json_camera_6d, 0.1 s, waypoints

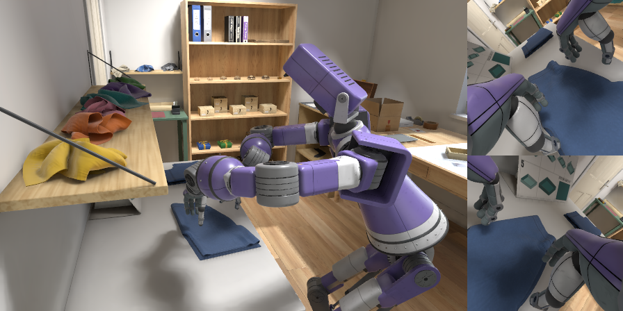R -15 173 1222, -2 94 33, -74 -24 64, 58, tips 15 10 124, 21 83 125, 4 83 125, -13 84 121. L -118 202 1108, -1 94 33, 32 32 -89, 57, tips 15 -11 124, 21 -83 125, 4 -83 126, -12 -84 121. Base. Camera 1460, 2 -94 -33
{"right": {"position": [-0.015, 0.173, 1.222], "rotation": [-0.678, 0.234, -0.697, -0.735, -0.237, 0.635], "gripper": 0.058, "thumb": [0.015, 0.010, 0.124], "index": [0.021, 0.083, 0.125], "middle": [0.004, 0.083, 0.125], "ring": [-0.013, 0.084, 0.121]}, "left": {"position": [-0.118, 0.202, 1.108], "rotation": [0.948, -0.093, 0.306, 0.319, 0.321, -0.892], "gripper": 0.057, "thumb": [0.015, -0.011, 0.124], "index": [0.021, -0.083, 0.125], "middle": [0.004, -0.083, 0.126], "ring": [-0.012, -0.084, 0.121]}, "base": [0.000, 0.000, 0.000]}

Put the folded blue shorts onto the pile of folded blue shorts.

{"right": {"position": [-0.023, 0.206, 1.203], "rotation": [-0.777, 0.199, -0.597, -0.629, -0.268, 0.730], "gripper": 0.059, "thumb": [0.015, 0.010, 0.124], "index": [0.021, 0.083, 0.125], "middle": [0.004, 0.084, 0.125], "ring": [-0.013, 0.084, 0.121]}, "left": {"position": [-0.142, 0.220, 1.157], "rotation": [0.996, -0.013, 0.090, 0.089, 0.330, -0.940], "gripper": 0.058, "thumb": [0.015, -0.010, 0.124], "index": [0.021, -0.083, 0.125], "middle": [0.004, -0.083, 0.126], "ring": [-0.012, -0.083, 0.121]}, "base": [0.000, 0.000, 0.000]}
